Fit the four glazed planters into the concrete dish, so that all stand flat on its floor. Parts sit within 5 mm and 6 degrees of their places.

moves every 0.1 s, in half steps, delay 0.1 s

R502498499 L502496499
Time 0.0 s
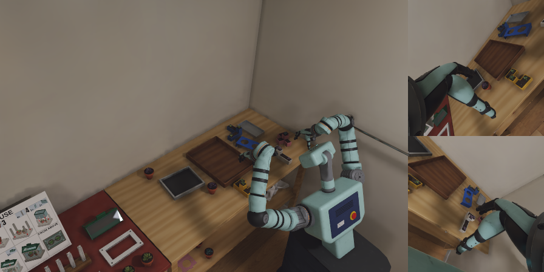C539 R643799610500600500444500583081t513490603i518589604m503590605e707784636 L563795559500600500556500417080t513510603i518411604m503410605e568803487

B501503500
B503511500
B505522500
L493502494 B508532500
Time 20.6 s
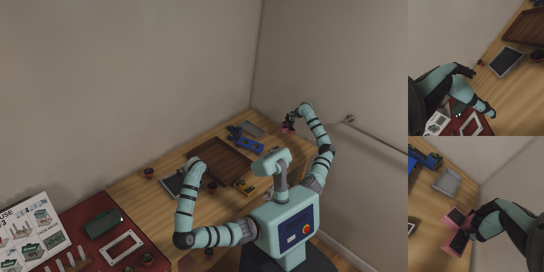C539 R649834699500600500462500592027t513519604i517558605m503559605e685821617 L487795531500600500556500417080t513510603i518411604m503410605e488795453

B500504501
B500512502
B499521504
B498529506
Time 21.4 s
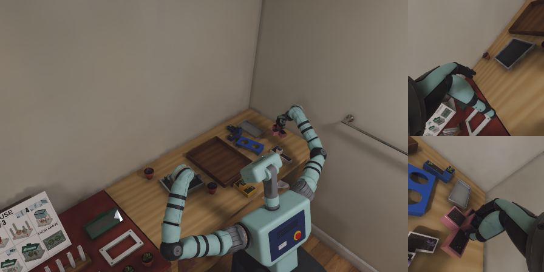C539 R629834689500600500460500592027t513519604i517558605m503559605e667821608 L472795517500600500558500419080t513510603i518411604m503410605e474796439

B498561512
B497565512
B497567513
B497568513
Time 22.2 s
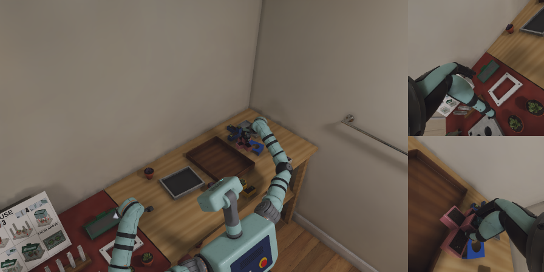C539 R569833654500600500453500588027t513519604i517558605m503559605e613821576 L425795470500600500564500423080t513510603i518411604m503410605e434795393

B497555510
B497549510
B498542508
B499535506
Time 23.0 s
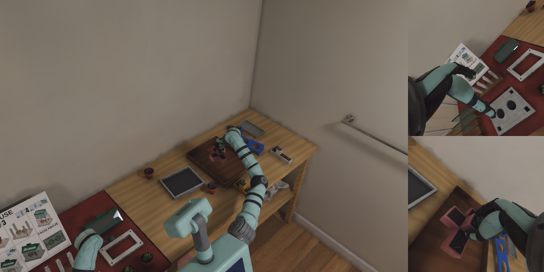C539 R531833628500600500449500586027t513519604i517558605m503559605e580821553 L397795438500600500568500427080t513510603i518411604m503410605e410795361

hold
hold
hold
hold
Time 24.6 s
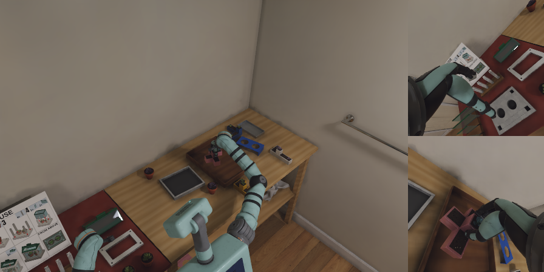C539 R524833624500600500474500596027t513519604i517558606m503559605e578820553 L397795438500600500568500427080t513510603i518411604m503410605e410795361

R464494475500536500500
R464494475500536500500
R464494475500536500500
R464494475500538500500
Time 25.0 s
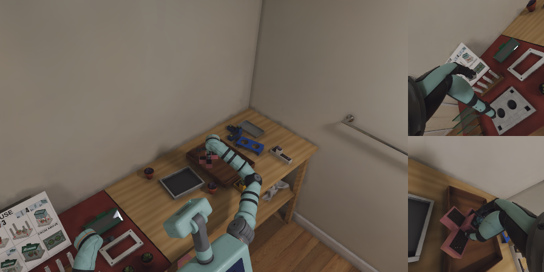C539 R515833619501600500502500600027t513519604i517558606m503559605e571819556 L397795438500600500568500427080t513510603i518411604m503410605e410795361

R464494475500538500500
R464494473500536500500
R464496473502536501500
R464496475502538501500
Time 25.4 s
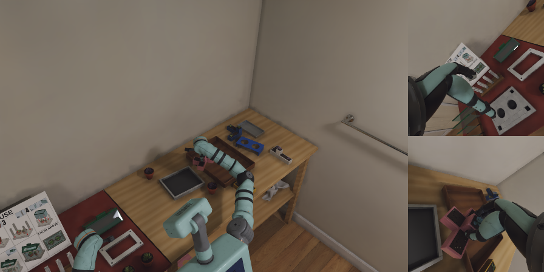C539 R507833613501600499530500595027t513519604i517558606m503559605e561817558 L397795438500600500568500427080t513510603i518411604m503410605e410795361

R464494475499538502500e446466499
R464494475500536500500e445450494
R464494473500536500500e442450491
R466500473500536500500e443454488
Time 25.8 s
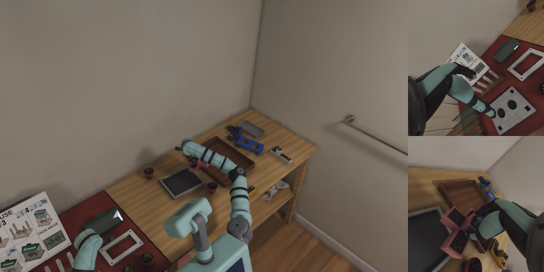C539 R498834608501600500556500583027t512519604i517558606m503559605e551809557 L397795438500600500568500427080t513510603i518411604m503410605e410795361

R467510476500536500500e442460485
R471534479500532500500e445480488
R476556483500526500500e457498492
R489556488502516501500e473510498
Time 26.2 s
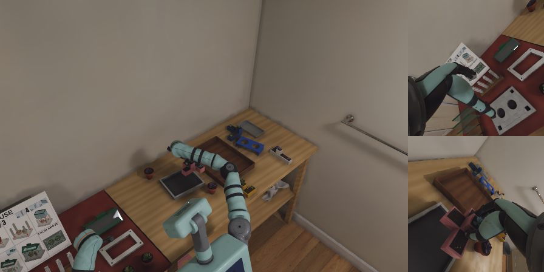C539 R490838603501600499576500565027t512519604i517558606m503559605e539801555 L397795438500600500568500427080t513510603i518411604m503410605e410795361

R497544495e485512502
R501522496499500502500e491506502
hold
R503494497500500500500
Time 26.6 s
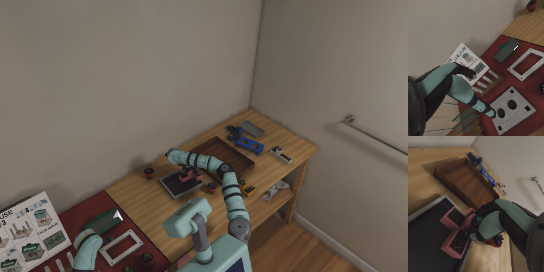C539 R488849602500600500581500559027t512519604i517558606m503559605e537802554 L397795438500600500568500427080t513510603i518411604m503410605e410796361

R502494499
hold
hold
hold
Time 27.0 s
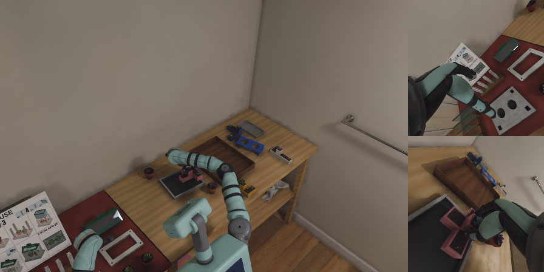C539 R488849602500600500581500559027t512519604i517558606m503559605e537802554 L397795438500600500568500427080t513510603i518411604m503410605e410796361

R505512497502502501500
R506528495502506501500e494504498
R505530497e490504499
R502522499
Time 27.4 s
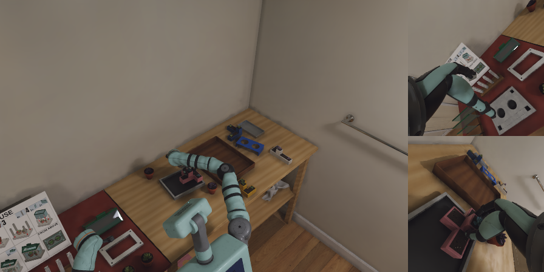C539 R489853602500600500582500557027t512519604i517558606m503559605e537802555 L397795438500600500568500427080t513510603i518411604m503410605e410795361

R502520499
R502516499
R503506497
R503498497
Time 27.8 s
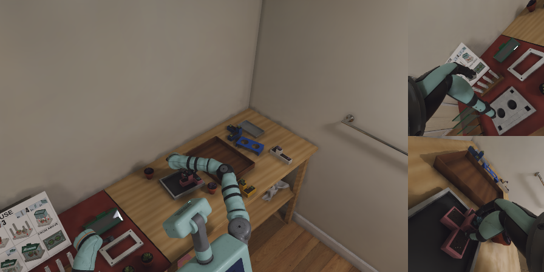C539 R489858602500600500582500557027t512519604i517558606m503559605e536804555 L397795438500600500568500427080t513510603i518411604m503410605e410796361

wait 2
Rt502514497i500490498m501495499
Rt501505499i500497499m500498499
R502496499t500499500i500501500m500501500
Ri500501500
Rt500499500i500502500m500502500
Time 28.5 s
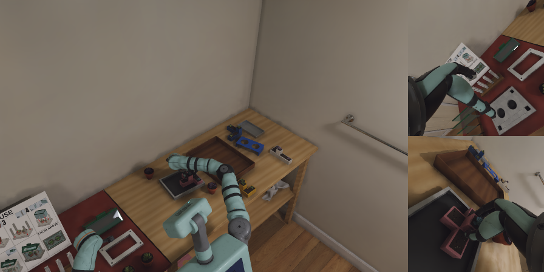C539 R489859602500600500582500557030t513517604i517560606m503560605e536805555 L397795438500600500568500427080t513510603i518411604m503410605e410796361

Rt500498500i500502500m500503500
Rt500495500i500507500m500506500
Rt500493500i500507500m500506500
Rt500496500
hold
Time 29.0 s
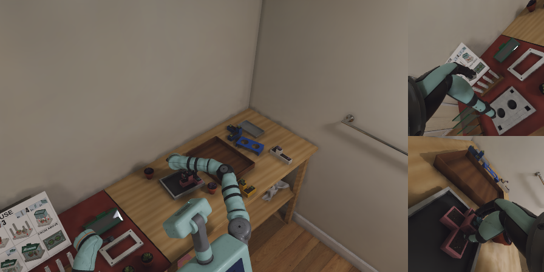C539 R489859602500600500582500557040t513513605i518566606m503566605e536805555 L397795438500600500568500427080t513510603i518411604m503410605e410796361

R501494498
R501472498
R502448499
R502428499e490458485
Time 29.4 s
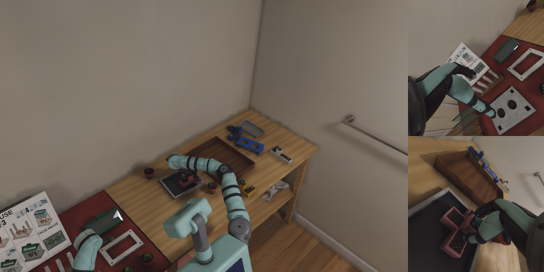C539 R489856602500600500582500557044t513511604i518568606m503568605e536803555 L397795438500600500568500427080t513510603i518411604m503410605e410796361

R503418497e483446478 Le500498500
R503428497e485458481
R502448499e485476487
R502472501e488486490
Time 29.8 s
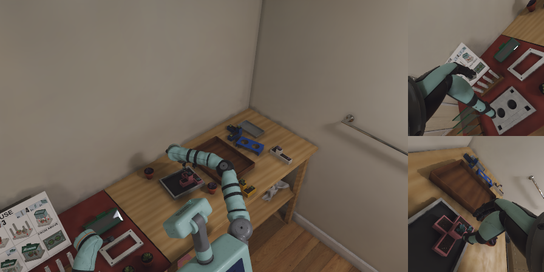C539 R489841602500600500582500557044t513511604i518568606m503568605e535793551 L397795437500600500568500427080t513510603i518411604m503410605e410795361

Re488500499
R502496499
hold
hold
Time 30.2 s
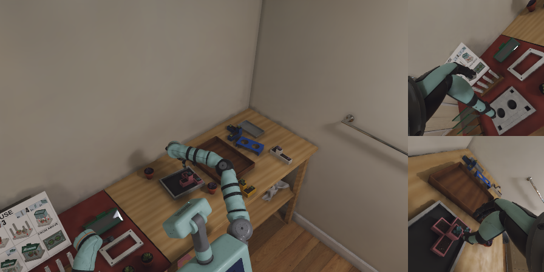C539 R489838602500600500582500557044t513511604i518568606m503568605e534791550 L397795438500600500568500427080t513510603i518411604m503410605e410796361

hold
hold
hold
hold
B500497501
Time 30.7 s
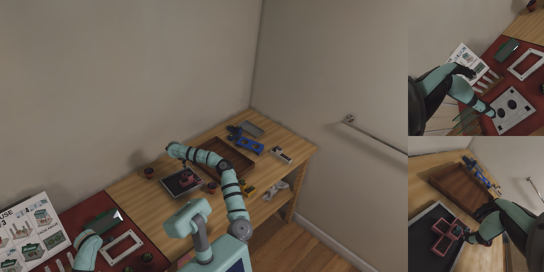C539 R489838602500600500582500557044t513511604i518568606m503568605e534791550 L397795438500600500568500427080t513510603i518411604m503410605e410796361

B498490504
B496479508
B494467512
B493458516
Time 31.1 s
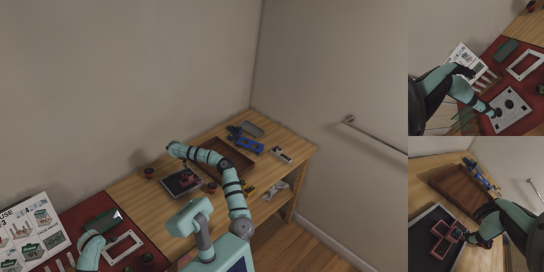C539 R490837604501600501581499559044t513511604i518568606m503568605e537791553 L401795438501600500569500428080t513510603i518411604m503410605e415795362

R510500503500500500500 B492450519
B491443522
R502498501 B491439524
B490438524
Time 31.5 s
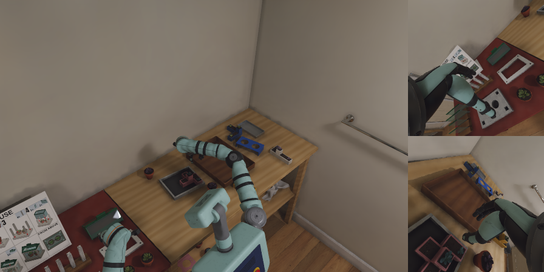C539 R499838616501600501577499564044t513511604i518568606m503568605e548791565 L421795444500600500574500432080t513510603i518411604m503410605e437795368

B490438524
B490439523
B491443521
B492450519
